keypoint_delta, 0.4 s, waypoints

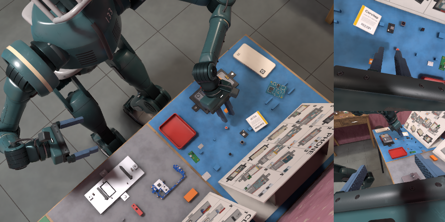R -308 1199 408, 85 32 41, 48 -18 -86, 110. L 138 1348 520, 39 84 -38, -71 1 -71, 26. Base. Camera 1400, -5 93 37, 100 5 0

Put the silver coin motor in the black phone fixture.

R500501500500499500500500500 L497513468502498500502498500 B500500500
